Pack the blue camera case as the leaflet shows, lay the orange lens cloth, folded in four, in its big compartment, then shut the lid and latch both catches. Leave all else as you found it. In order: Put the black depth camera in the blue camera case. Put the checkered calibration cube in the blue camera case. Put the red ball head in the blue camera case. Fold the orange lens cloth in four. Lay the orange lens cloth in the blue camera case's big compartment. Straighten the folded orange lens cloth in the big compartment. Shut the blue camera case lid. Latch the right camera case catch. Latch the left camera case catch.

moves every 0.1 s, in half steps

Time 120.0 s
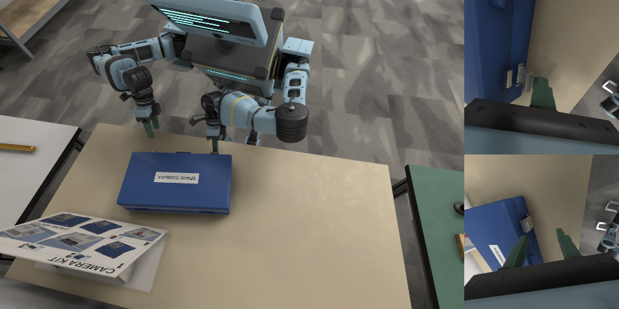C560 R418678377498595470505530595055e365645445 L478701367497587451505549587000e543636353

R500480504 L498474490e508478504
R498492501 L498476484
L498480477
L498486473
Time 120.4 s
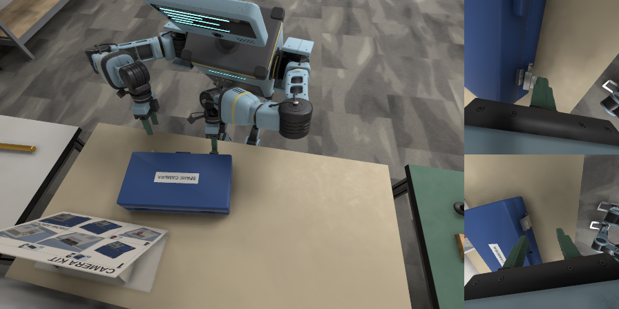C560 R418675378499596474505526596055e366644443 L477696365497587451505549587000e544632354

L500492477
L501494485498500501510
L500494500500500500507
L499490515500500500507
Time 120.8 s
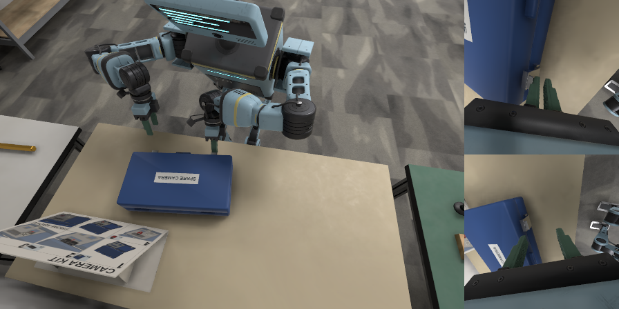C560 R418675378499596474505526596055e366644443 L478695361497587450505550587009e546632354

L499484530
L501478538500500500518
L501464538508500499500
L501450532519500499520
